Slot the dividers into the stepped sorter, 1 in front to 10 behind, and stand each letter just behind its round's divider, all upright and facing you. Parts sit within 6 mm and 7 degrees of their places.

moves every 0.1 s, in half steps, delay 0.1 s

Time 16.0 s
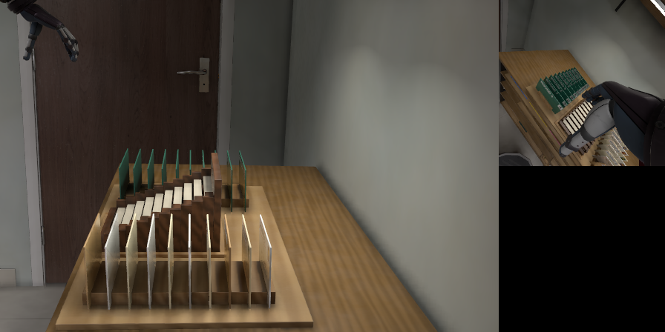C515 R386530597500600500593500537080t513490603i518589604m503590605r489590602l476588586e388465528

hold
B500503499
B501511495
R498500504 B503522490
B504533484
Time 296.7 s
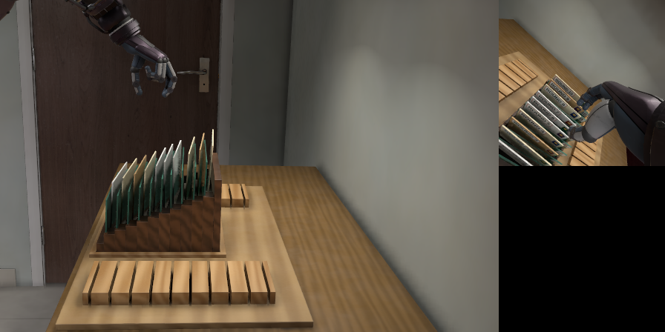C515 R448543566500600500600500510040t512513604i520566605m505566605r491533556l482533550e406486500

done
